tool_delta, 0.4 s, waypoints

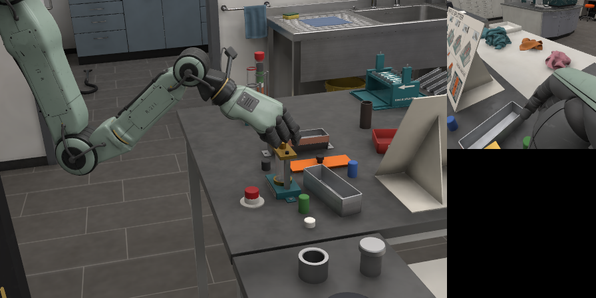R 107 468 1108, 38 82 42, 73 0 -68, 38, tips 20 17 149, 20 95 150, 8 52 90, -14 49 80. Base. Camera 647, -2 41 91, 100 5 0

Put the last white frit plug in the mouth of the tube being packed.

R417592499492507510501t499500500i500501500m500500500r500500500
